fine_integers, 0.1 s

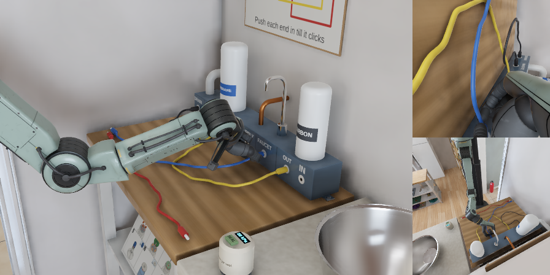R 774 222 894, 75 21 -62, -40 90 -17, 0, tips 22 41 129, 25 64 131, 8 53 83, -14 50 74. Base. Camera 568 -889 1465, 6 91 -41, 100 -7 0
77443,22250,89359,-5559,21720,284,0,2245,4145,12897,2492,6404,13078,807,5266,8322,-1360,4953,7371,0,0,0

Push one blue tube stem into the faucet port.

78180,22676,89351,-5594,21709,291,16,2345,5145,12497,2692,5704,12680,806,5269,8248,-1358,4969,7339,-8,0,-3
